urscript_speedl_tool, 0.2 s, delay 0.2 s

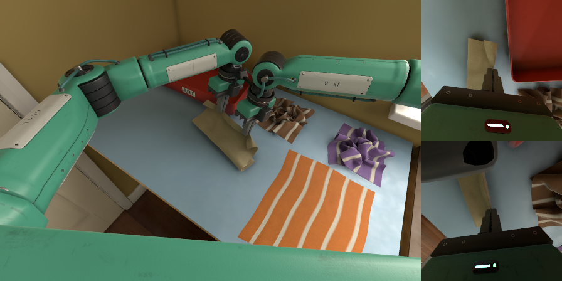R 112 504 401, -13 99 -10, 78 17 60, 2. L 35 504 500, -14 98 -11, 78 18 60, 2. Base. Head 4 54. Camera 572, 0 81 58, 100 0 0

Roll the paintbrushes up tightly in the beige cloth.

speedl(in_tool([0.001, 0.024, 0.039, -0.09, 0.01, 0.00]), a=5) # right
rq_move(248) # right
speedl(in_tool([0.000, 0.026, 0.039, -0.09, 0.01, 0.00]), a=5) # left
rq_move(248) # left
set_base([0.000, 0.000, 0.00])
set_head([0.00, 0.00])
